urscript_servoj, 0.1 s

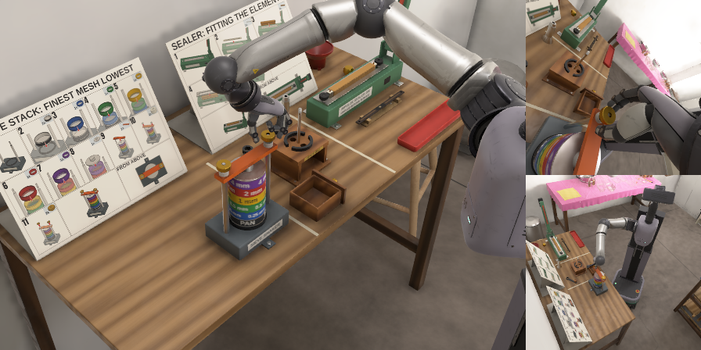R joints 120 35 38 75 120 104 -9, 478 -282 236, -1 2 -100, -86 -52 0, 37, tips 13 15 104, 20 64 105, 5 64 105, -8 34 55. Torso joints 818. Base. Camera 396 790 1054, 6 -75 -65, -100 -9 1
servoj([2.0867, 0.6051, 0.6685, 1.3053, 2.0902, 1.8174, -0.1615])
rq_move(139)
set_thumb([0.013, 0.015, 0.104])
set_index([0.020, 0.064, 0.105])
set_middle([0.005, 0.064, 0.105])
set_ring([-0.008, 0.034, 0.055])
set_torso([0.818])
set_base([0.000, 0.000, 0.0000])

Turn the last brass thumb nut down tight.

servoj([2.2134, 0.6578, 0.6354, 1.6217, 1.7681, 1.6707, -0.5255])
rq_move(140)
set_thumb([0.012, 0.015, 0.104])
set_ring([-0.008, 0.034, 0.054])
set_base([0.000, 0.000, 0.0003])
